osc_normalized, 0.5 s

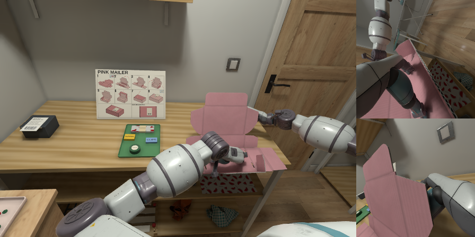R 875 -63 91, -9 84 -53, 96 21 18, 119, tips 21 -12 152, 30 130 154, 6 130 154. L 660 33 18, 56 -1 -83, -1 100 -1, 119, tips 21 16 151, 27 -132 152, 6 -130 155. Base. Camera 89 338 649, 82 -9 -56, -7 -100 6

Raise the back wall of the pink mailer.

[-0.363, 0.054, -0.089, -0.252, -0.037, 0.125, -0.99, 0.013, 0.010, -0.003, 0.000, 0.000, 0.000, 0.000, 0.000, 0.000, 0.000, 0.000, 0.000, 0.000, 0.000, 0.000, -0.84, -0.001, -0.014, 0.006, 0.020, 0.017, 0.004, 0.000, 0.000, 0.000, 0.000, 0.000, 0.000]
